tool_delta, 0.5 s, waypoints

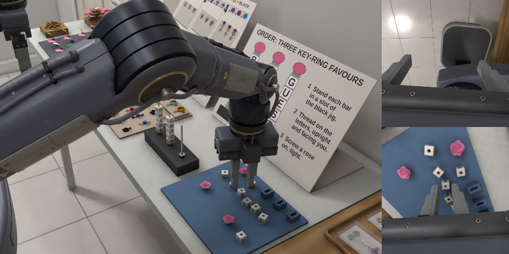R 105 568 654, 0 100 0, 99 0 17, 20. L -341 385 802, 0 100 0, 42 0 -91, 110. Base. Camera 615, 0 56 83, 100 0 0

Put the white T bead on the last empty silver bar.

R499500524 L500500500500500500500
